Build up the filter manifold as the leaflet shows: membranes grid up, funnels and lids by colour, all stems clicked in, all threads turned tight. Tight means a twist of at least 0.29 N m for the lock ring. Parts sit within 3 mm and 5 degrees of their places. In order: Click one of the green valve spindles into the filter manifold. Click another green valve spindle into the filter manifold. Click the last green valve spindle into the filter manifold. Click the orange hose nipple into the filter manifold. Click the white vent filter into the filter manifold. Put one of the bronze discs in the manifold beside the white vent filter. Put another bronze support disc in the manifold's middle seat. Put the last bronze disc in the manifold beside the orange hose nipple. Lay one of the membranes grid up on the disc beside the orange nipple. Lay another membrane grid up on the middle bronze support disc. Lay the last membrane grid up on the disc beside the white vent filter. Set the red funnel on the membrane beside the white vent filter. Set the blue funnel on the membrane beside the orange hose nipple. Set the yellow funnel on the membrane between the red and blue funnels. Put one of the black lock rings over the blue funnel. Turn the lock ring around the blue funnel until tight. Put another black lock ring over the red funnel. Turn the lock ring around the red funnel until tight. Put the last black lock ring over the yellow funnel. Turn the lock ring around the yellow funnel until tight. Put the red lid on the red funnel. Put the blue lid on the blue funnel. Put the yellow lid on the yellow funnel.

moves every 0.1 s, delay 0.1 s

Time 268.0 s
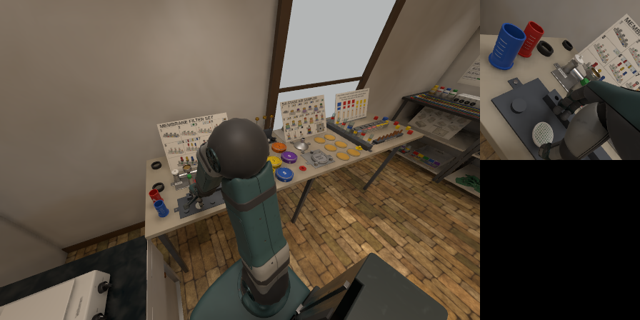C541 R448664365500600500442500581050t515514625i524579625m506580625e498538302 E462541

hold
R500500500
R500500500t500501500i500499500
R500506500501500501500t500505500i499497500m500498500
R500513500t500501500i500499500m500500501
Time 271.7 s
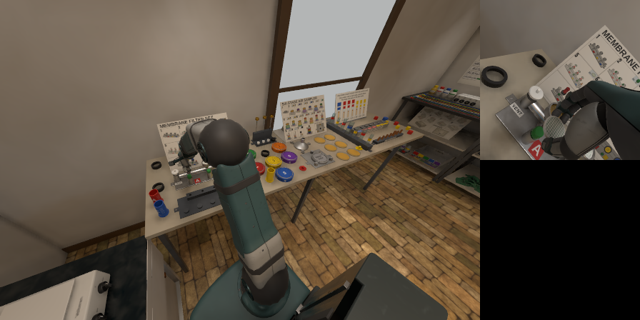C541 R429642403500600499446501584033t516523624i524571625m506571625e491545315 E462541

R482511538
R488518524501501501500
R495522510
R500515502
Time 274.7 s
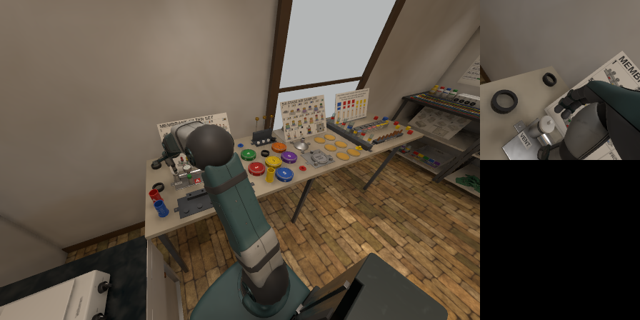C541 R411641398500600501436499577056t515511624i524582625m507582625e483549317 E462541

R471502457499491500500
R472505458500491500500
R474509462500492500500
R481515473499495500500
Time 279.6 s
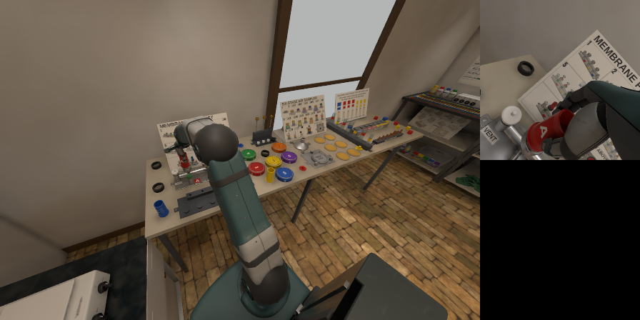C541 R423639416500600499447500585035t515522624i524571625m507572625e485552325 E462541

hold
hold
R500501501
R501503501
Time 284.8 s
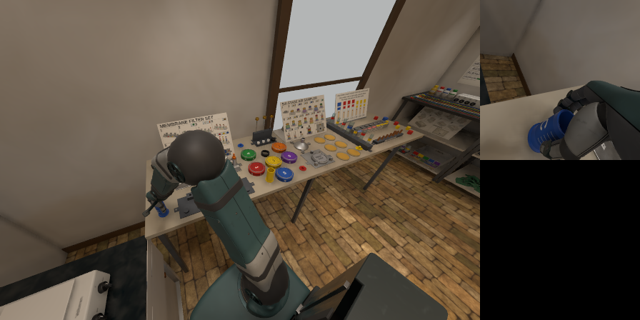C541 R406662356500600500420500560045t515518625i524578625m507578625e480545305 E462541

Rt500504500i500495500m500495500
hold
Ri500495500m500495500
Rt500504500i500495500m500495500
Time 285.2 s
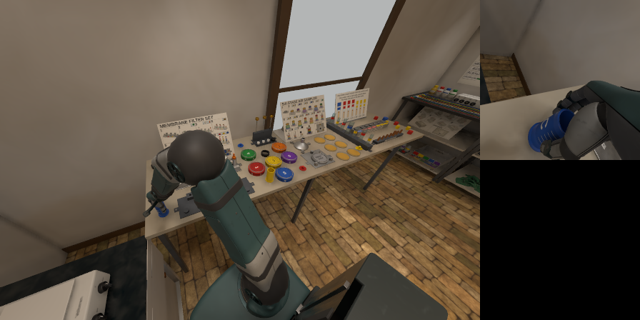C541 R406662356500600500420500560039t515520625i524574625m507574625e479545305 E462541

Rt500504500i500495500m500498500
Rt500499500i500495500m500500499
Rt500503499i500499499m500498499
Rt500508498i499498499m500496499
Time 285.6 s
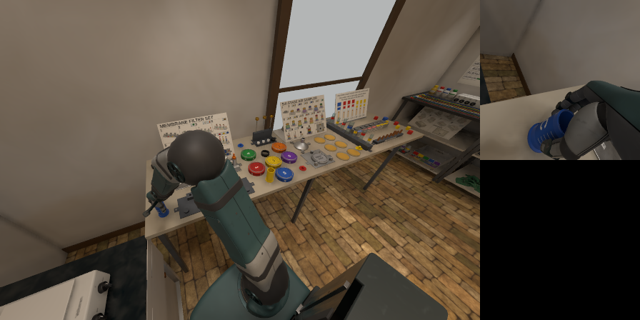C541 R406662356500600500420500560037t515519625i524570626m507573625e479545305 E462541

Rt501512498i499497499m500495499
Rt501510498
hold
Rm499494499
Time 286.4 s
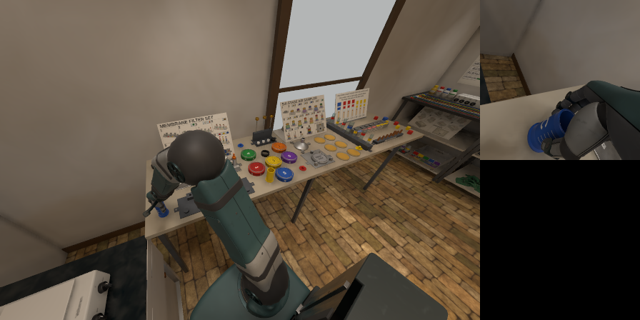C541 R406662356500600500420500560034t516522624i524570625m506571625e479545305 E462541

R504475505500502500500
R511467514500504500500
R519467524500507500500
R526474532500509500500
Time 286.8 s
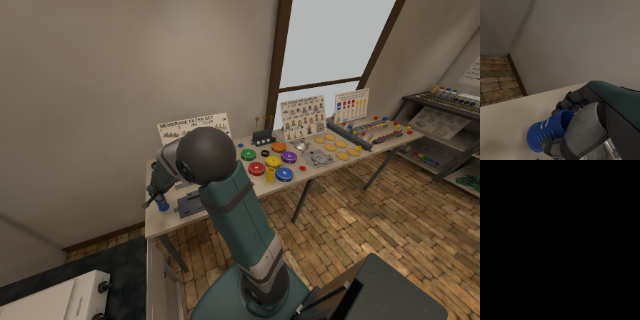C541 R409652360500600500423500563034t516522624i524570625m506572626e485542303 E462541

R531482537500510500500
R532486540500510500500
R533486541500511500500
R534486541500511500500
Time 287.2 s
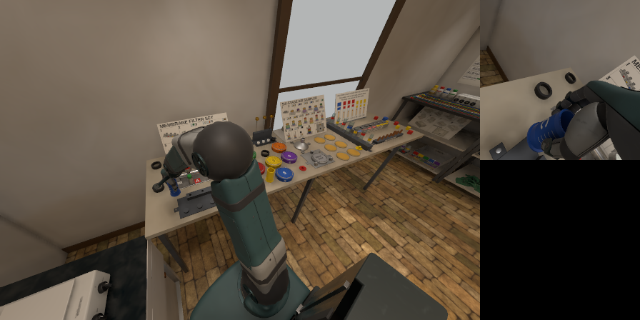C541 R422644375500600500433500574034t515522624i524570625m506572626e492540303 E462541

R534486541500510499500
R534486541500510499500
R534487541501510500500
R535487541501510500500
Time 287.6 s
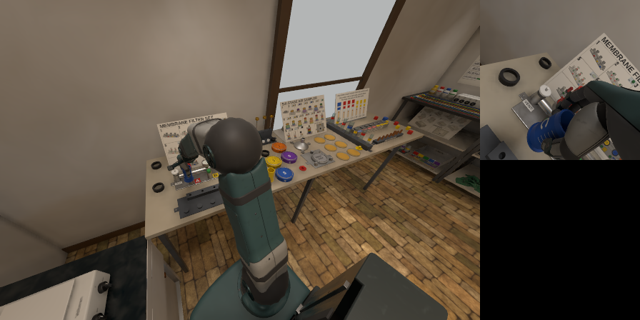C541 R435638392500600499446500584034t515522624i524570625m506572626e496540306 E462541

R535486541500510500500
R534487541500509500500
R534488541501509500500
R535491541501509500500m501494498
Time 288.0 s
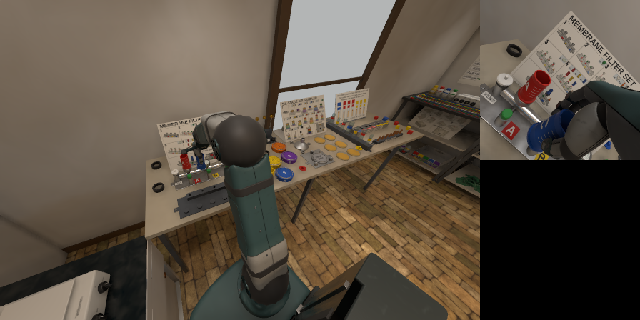C541 R449632409500600500458500591034t515522624i524570625m506572626e498541311 E462541

R535494541500508499500
R535497541500508499500
R535500540501508500500
R533507538501508500500
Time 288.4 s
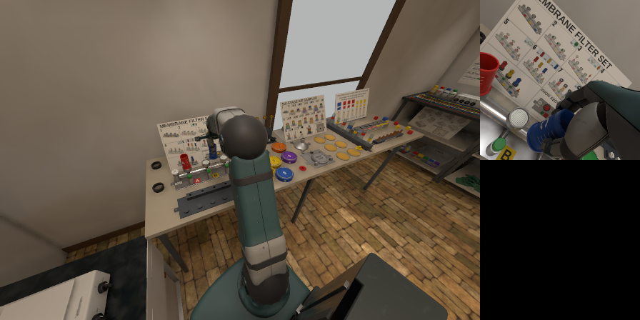C541 R463630426500600499470501595034t515522624i524570625m507572625e500545320 E462541

R529514533501506500500
R518521521501504500500
R508523509
R503515502
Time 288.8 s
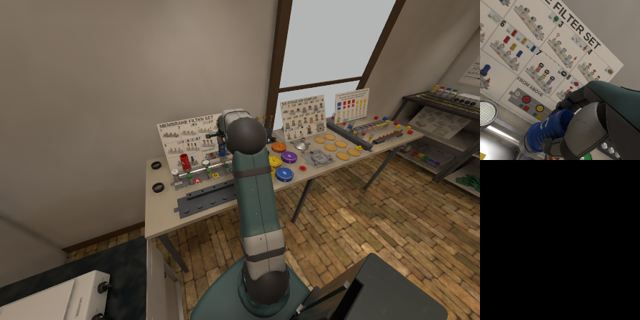C541 R473637438500600500478500597034t515522624i524570625m507572625e502551330 E462541

R502506500
hold
hold
R500501501
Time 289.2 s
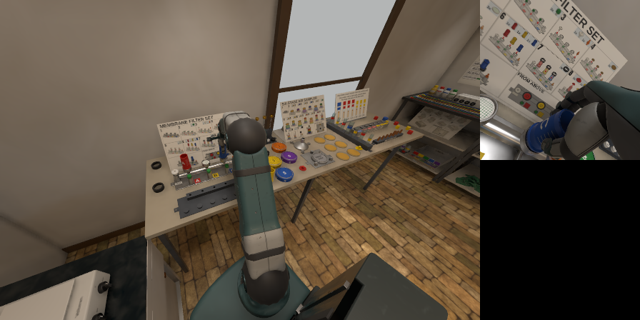C541 R474639438500600500478500598034t515522624i524570625m507572625e502552331 E462541

R500503501
R500504501
R500505500
R500505500
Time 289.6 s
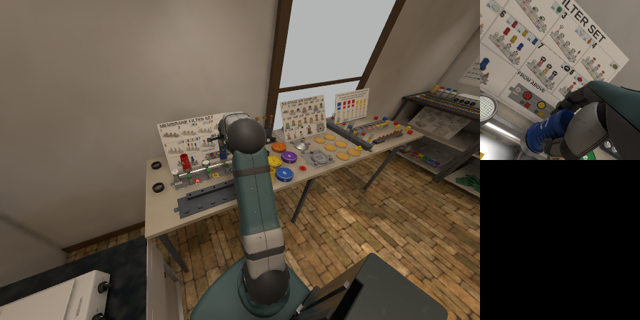C541 R474641438500600500478500598034t515522624i524570625m507572625e502553332 E462541

R500504500
R500502500
R500501500
hold
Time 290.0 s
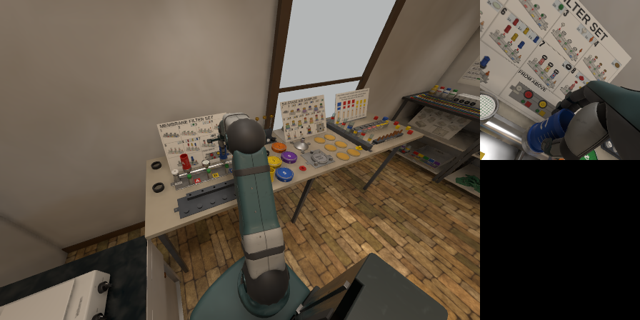C541 R474642438500600500478499598034t515522624i524570625m507571625e502553333 E462541

hold
Rt500507499i499497499m500495498
Rt500502500i500499500m500498500
Rt500499500i500501500m500501500
Rt500497500i500504500m500504500
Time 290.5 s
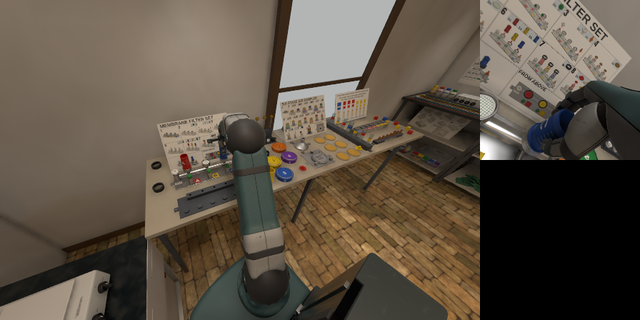C541 R474642438500600500478500598035t515521624i524570625m507571625e502553333 E462541

Rt500496500i500506500m500505500
Rt500493500i500508500m500508500
Rt500496500m500505500
hold
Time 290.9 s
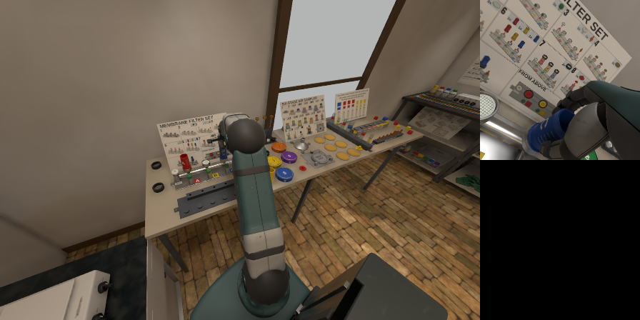C541 R474642438500600500478500598045t515516624i524576625m507577625e502553333 E462541

R500498500m499500500
R500488500
R500474500
R501461499
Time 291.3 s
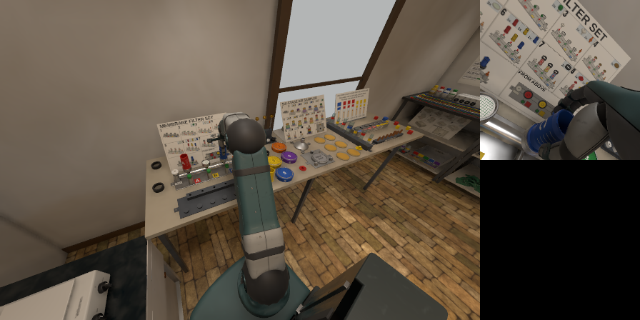C541 R474640438500600500478500598050t515514624i524579625m506580625e502553332 E462541

R505455498499501500500t500497500i499503500m500503500
R518462493499503500500
R531475487500505500500
R541487483500506500500
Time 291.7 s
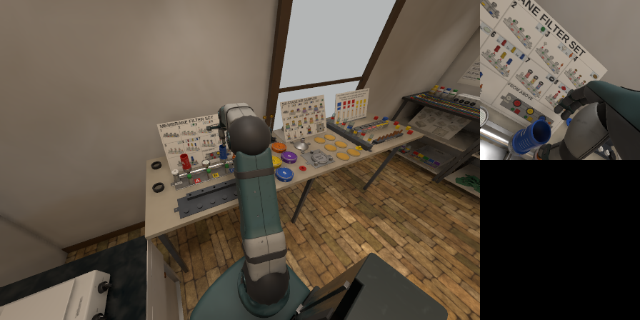C541 R477624437500600500480500598054t515512624i524581625m506581625e504548326 E462541

R547496481500508500500
R550502481500509500500
R550505481499509500500
R549510481499508499500
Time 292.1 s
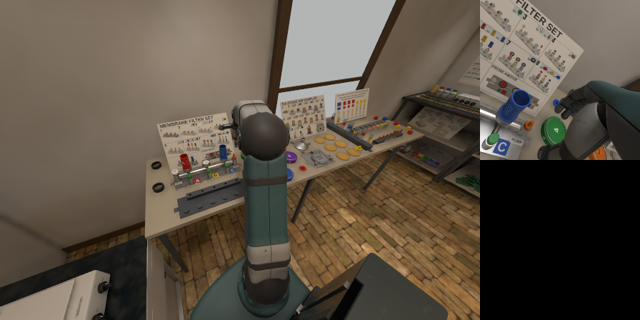C541 R495621429499600501491499600056t515511624i523582625m506582625e510542316 E462541

R548516481499508499500
R546522482500509500500
R545525483500509500500
R545526483499509500500
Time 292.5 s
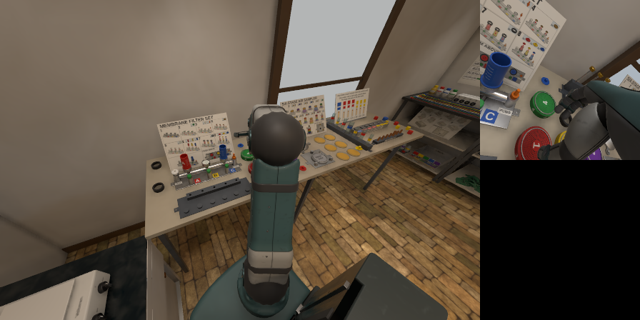C541 R515627421500600500504500600056t515511624i523582625m506582625e515539311 E462541

R545526483499509499500
R543527483500509499500
R540528484500508500500
R530527488500506500500
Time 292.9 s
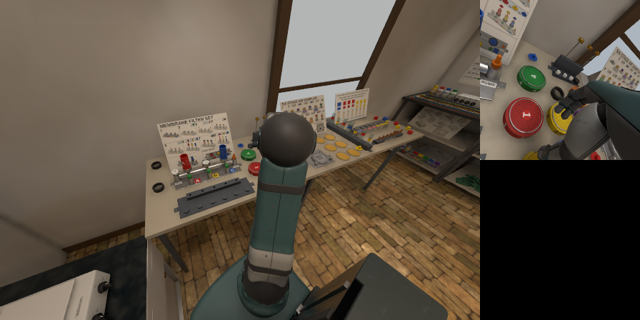C541 R533639414500600500517500598056t515511624i523582625m506582625e519539311 E462541

R519523493500504499500
R510513496
R504505498
R502500499500500500500
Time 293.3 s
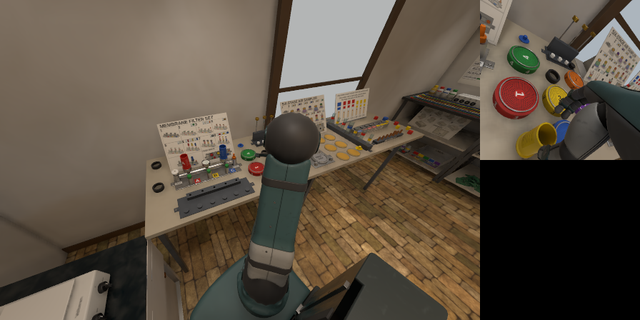C541 R541648410500600500524500597056t515511624i523582625m506582625e522541313 E462541

hold
hold
hold
R500508500t500503500i500499500m500499500
R500518500t500507500i500497500m500497500
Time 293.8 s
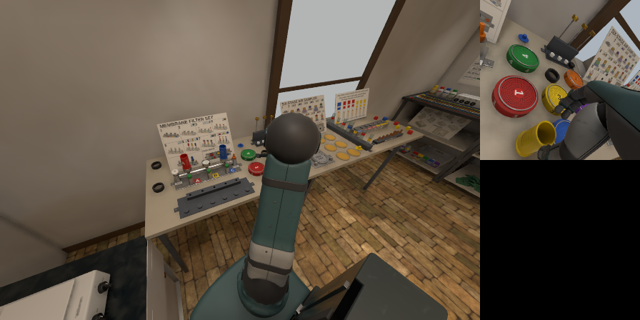C541 R542648410500600500524500597056t515511624i523582625m506582625e522541313 E462541

R500524500t500502500i500499500m500499500
R500526500t500505500i500497500m500497500
R500523500t500501500i500499500m500499500
R500518500t500505499i500497500m500497499
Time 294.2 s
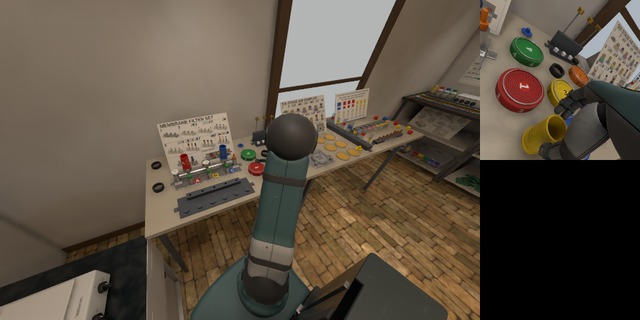C541 R542657410500600500524500597050t515516624i523580625m506580625e523544319 E462541

R500510500t500499500i500499500m500499500
Rt500498500
hold
Rt500504500i500496500m500495500
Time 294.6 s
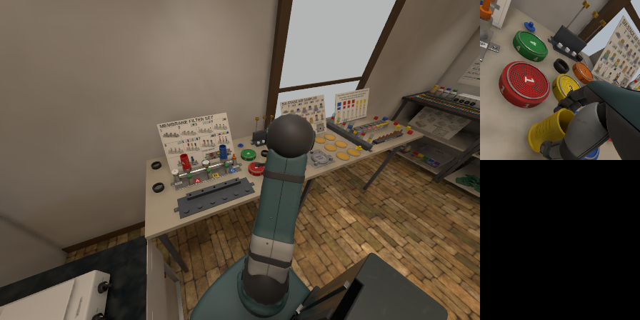C541 R542662410500600500524500597047t515517624i523578625m506578625e524546322 E462541

Rt500504500
Rt500504500i500496500m500495500
Rt500503500i500496500m500495500
Rt500503500i501496500m500495500
Rt500499500i501496500m501500500
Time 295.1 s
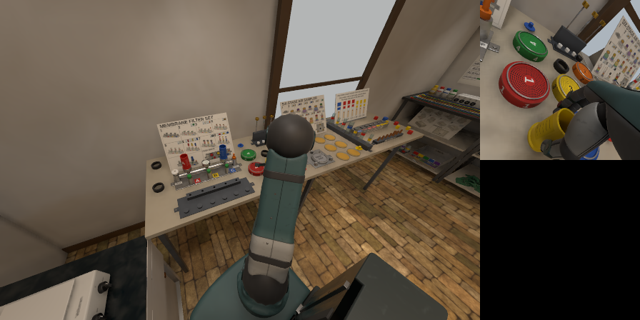C541 R542662410500600500524500597038t515520624i523574625m506573625e524546322 E462541

Ri500496500m500501500
Rt500502500i499500500m500499500
Rt500507499i499499500m500496499
Rt500508499
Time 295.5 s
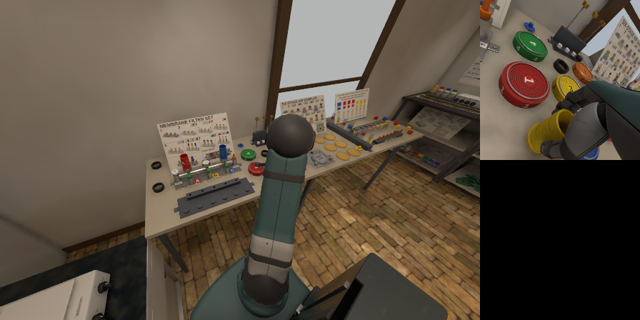C541 R542662410500600500524500597037t515519624i524570625m506572625e524546322 E462541

Rt500506499
Rt500506499i500498499
Rt500507499i500497499m500496499
hold
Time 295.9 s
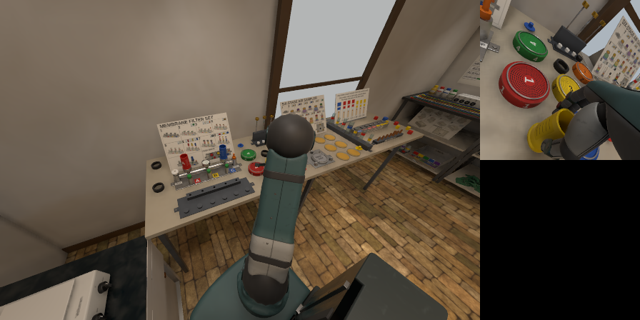C541 R542662410500600500524500597035t515521624i524571625m507571625e524546322 E462541

Rt500508499m500495499
R500498500i500497500
R499487500
R496475500500499500500
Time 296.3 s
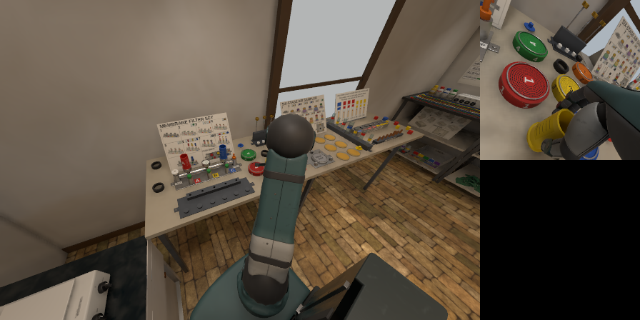C541 R542661410500600500524500597035t515521624i524571625m507571626e524545322 E462541

R487465502500497500500i499496499
R477460504500495500500t501509498
R468462506500493500500m499494498
R461466507500492500500t501510498
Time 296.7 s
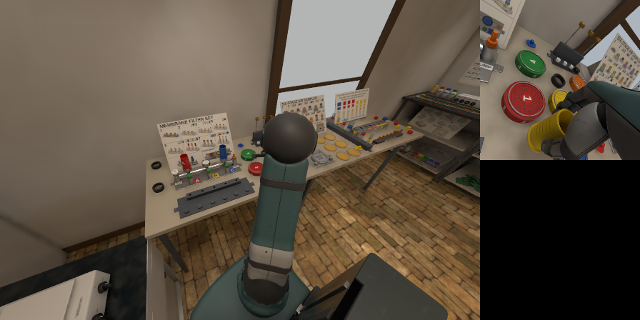C541 R535646411500600500519500598035t515521624i524571625m507571626e521541314 E462541

R458469508499491500500
R456470508499491500500
R456470508500491500500
R455471508500491500500
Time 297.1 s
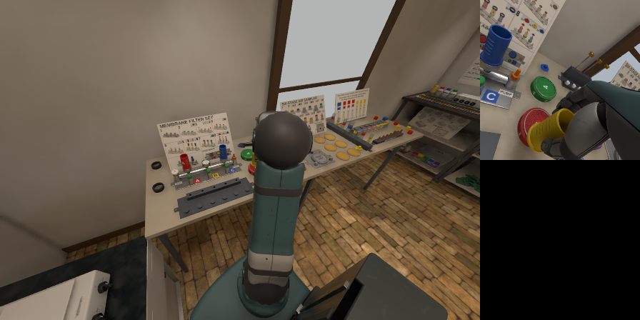C541 R518633414500600500505500600034t516521624i523571625m506571625e516538308 E462541

R453474508500491501500
R451479508500491501500
R449486509500490500500
R447493509500490500500
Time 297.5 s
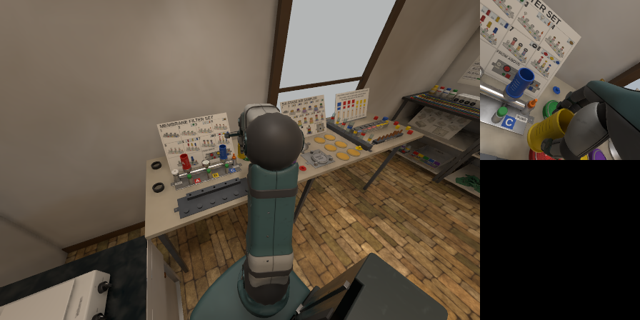C541 R498622418500600500491500600034t516521624i523571625m506571625e512538307 E462541

R445497509500490501500
R445499509500491501500
R446500509500491501500
R447502509501491500500
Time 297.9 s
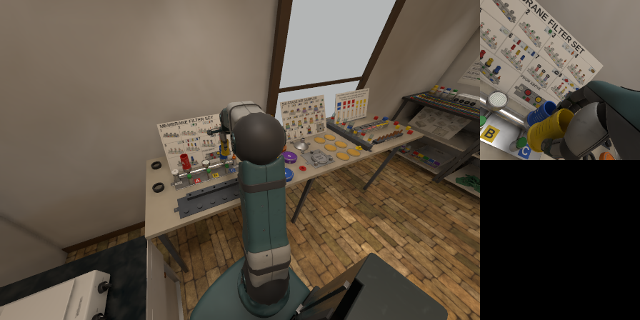C541 R476621422500600499477501597034t516521624i523571625m506571625e507540313 E462541

R447506508501491500500
R449513508500492500500
R459526506500494501500
R470536504501496501500t499510498
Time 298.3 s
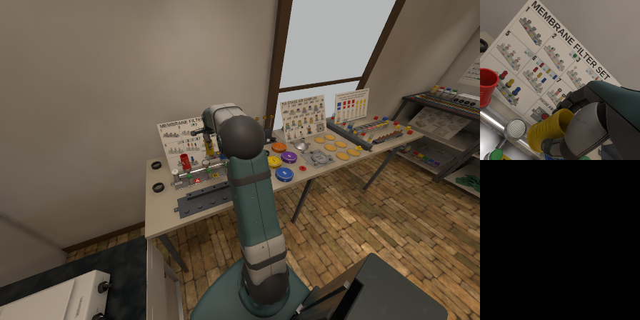C541 R455625426501600499465501594034t516521624i523571625m506571625e499545321 E462541

R482536502
R491529501500499500500
R497516500
R499505500
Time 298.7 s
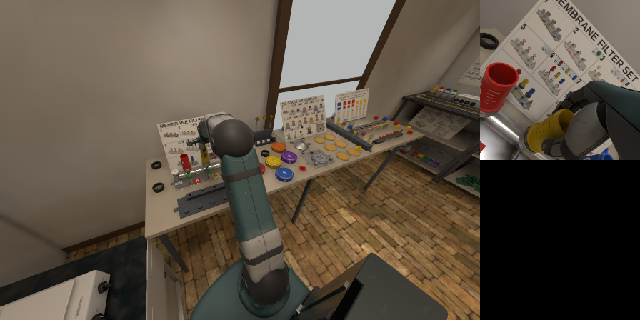C541 R449639427500600499462501592034t515521624i523571625m506571625e494551327 E462541

hold
hold
R500502500
R499503501501500500500
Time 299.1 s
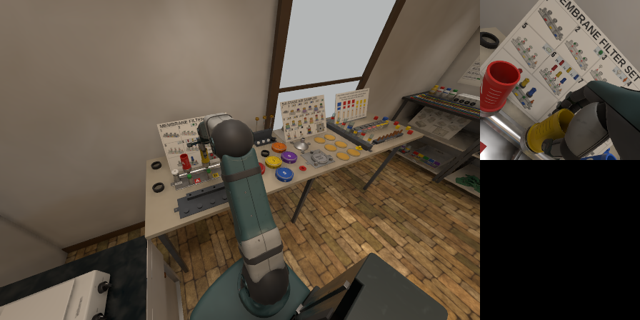C541 R448639427500600500462500592034t515521624i523571625m506571625e494551327 E462541

R499504501
R500505500500500500500
R500505500
R500504500
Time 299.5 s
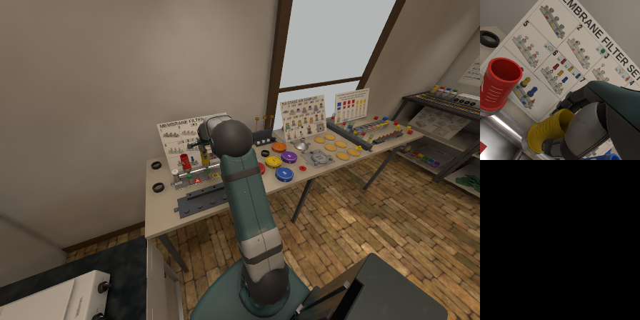C541 R448641427500600500462500592034t515521624i523571625m506571625e493552328 E462541

R500502500
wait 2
Rt500505499i500498499m500497499
Rt500501500i500500501m500499500
Rt500498500i500502500m500502500
Rt500496500i500504500m500504500
Rt500493500i500507500m500508500
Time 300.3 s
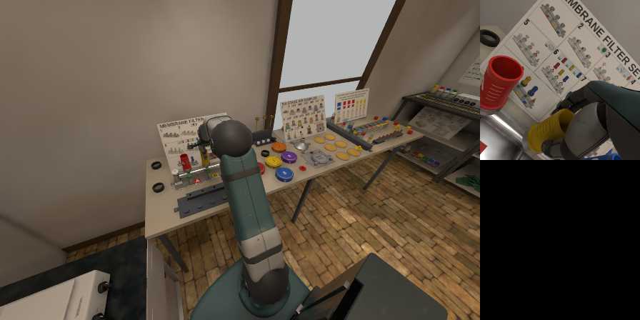C541 R448642428500600500462500592037t515520624i524572626m506572625e493552328 E462541

Ri500507500m500507500
Rt501497500i500504500
hold
R500493500
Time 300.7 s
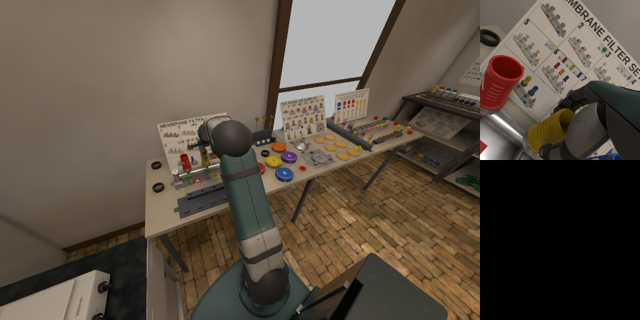C541 R448642427500600500462500592050t515514624i524579625m506579625e493552329 E462541

R500479500
R501464500
R503453501
R513453506500503500500t500489500i500512500m501511500
